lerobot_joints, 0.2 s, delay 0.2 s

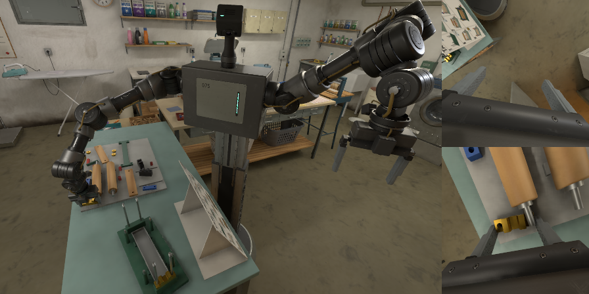R joints 68 44 -117 57 -62 2 71, 438 -548 847, -24 -19 -95, -61 79 0, 72. L joints -17 136 18 105 -72 40 126, 427 486 1357, 0 0 -100, 0 100 0, 110. Torso joints 917. Base. Camera 946 292 1668, -81 -28 -52, -35 94 5
{"right_j1.pos": 67.5, "right_j2.pos": 43.8, "right_j3.pos": -117.0, "right_j4.pos": 57.0, "right_j5.pos": -62.2, "right_j6.pos": 1.7, "right_j7.pos": 71.1, "right_grip.pos": 65, "left_j1.pos": -16.5, "left_j2.pos": 135.8, "left_j3.pos": 18.0, "left_j4.pos": 105.0, "left_j5.pos": -71.7, "left_j6.pos": 40.4, "left_j7.pos": 126.0, "left_grip.pos": 100, "t1.pos": 916.5, "forward.pos": 0.0, "left.pos": 0.0, "turn_left.pos": 0.0}

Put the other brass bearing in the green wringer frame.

{"right_j1.pos": 70.2, "right_j2.pos": 46.1, "right_j3.pos": -116.3, "right_j4.pos": 61.4, "right_j5.pos": -64.8, "right_j6.pos": 0.4, "right_j7.pos": 72.2, "right_grip.pos": 52, "left_j1.pos": -16.4, "left_j2.pos": 135.7, "left_j3.pos": 17.9, "left_j4.pos": 105.1, "left_j5.pos": -71.7, "left_j6.pos": 40.3, "left_j7.pos": 126.0, "left_grip.pos": 100, "t1.pos": 916.7, "forward.pos": 0.1, "left.pos": 0.0, "turn_left.pos": 0.0}
